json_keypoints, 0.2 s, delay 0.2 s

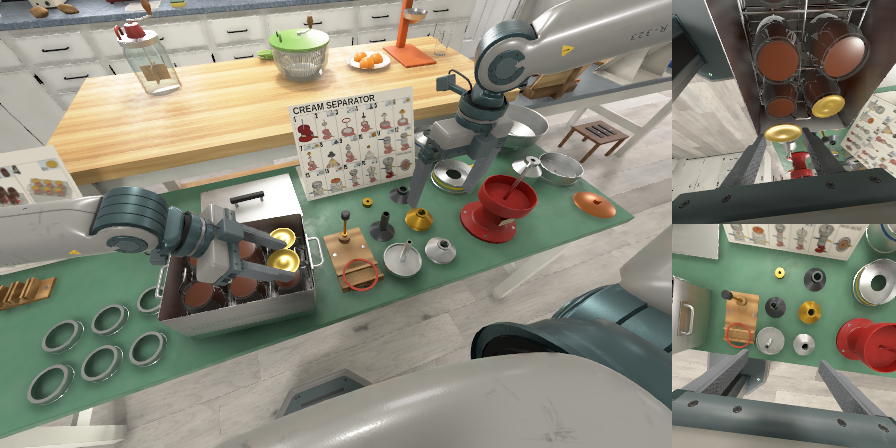R 421 -363 260, 0 0 -100, 0 -100 0, 128. L 409 -4 191, 0 -64 -77, 100 0 0, 66. Base. Camera 126 -25 652, 58 -19 -79, -32 -95 0
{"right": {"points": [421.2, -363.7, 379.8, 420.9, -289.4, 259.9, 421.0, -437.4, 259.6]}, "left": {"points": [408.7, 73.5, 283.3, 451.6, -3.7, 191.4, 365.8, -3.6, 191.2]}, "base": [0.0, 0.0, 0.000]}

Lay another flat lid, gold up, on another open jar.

{"right": {"points": [421.3, -363.7, 379.7, 421.1, -289.5, 259.8, 421.2, -437.5, 259.6]}, "left": {"points": [409.6, 74.9, 281.4, 447.5, -2.3, 189.4, 371.6, -2.1, 189.4]}}
